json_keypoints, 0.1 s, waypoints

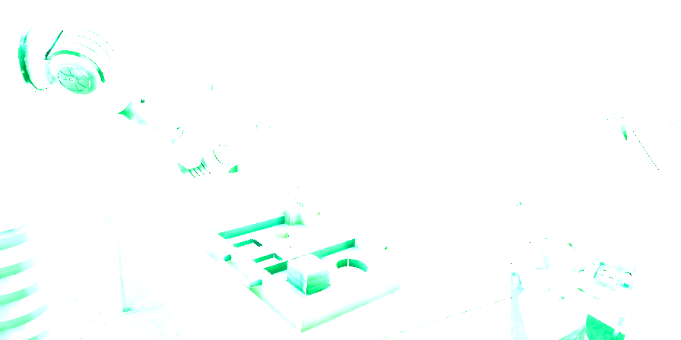R 450 -614 83, -40 -22 -89, 48 -88 0, 59, tips 15 -4 125, 15 97 125, 6 43 74, -10 40 66, -22 39 59. Base. Camera -785 -564 495, 95 9 -31, 10 -99 2
{"arm": {"points": [497.5, -588.0, 190.4, 430.9, -579.4, 83.4, 468.5, -648.4, 83.3], "thumb": [14.9, -3.6, 124.5], "index": [14.8, 96.8, 125.2], "middle": [6.4, 43.1, 74.1], "ring": [-9.6, 39.9, 65.8], "little": [-21.6, 38.8, 59.1]}, "base": [0.0, 0.0, 0.000]}

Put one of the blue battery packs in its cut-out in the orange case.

{"arm": {"points": [482.6, -595.9, 141.0, 415.9, -587.1, 34.0, 454.1, -656.9, 34.0], "thumb": [14.9, -3.8, 124.5], "index": [14.7, 97.4, 125.2], "middle": [6.4, 43.1, 73.6], "ring": [-9.7, 40.1, 65.1], "little": [-21.1, 39.6, 58.2]}, "base": [0.2, -0.2, 0.001]}
